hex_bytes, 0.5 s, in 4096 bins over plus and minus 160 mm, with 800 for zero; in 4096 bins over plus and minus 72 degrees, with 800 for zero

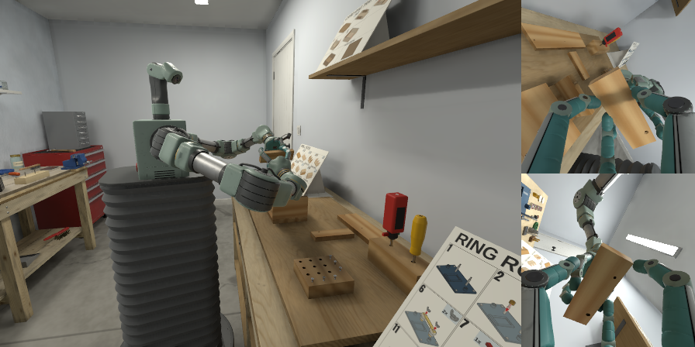R 41 162 1049, -29 -34 89, 11 -94 -32, 87, tips 0 -54 147, 41 25 147, -44 26 146. L 93 180 1095, 32 37 -87, 11 -93 -35, 41, tips 0 45 147, 15 -11 145, -18 -12 145. Base. Camera 462, 0 22 97, 100 1 0

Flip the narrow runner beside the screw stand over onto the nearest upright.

8068076068187FE80060980080D80080D7F88018197F28038007FF7FC800800800D0D800800800800800800800800800800800800
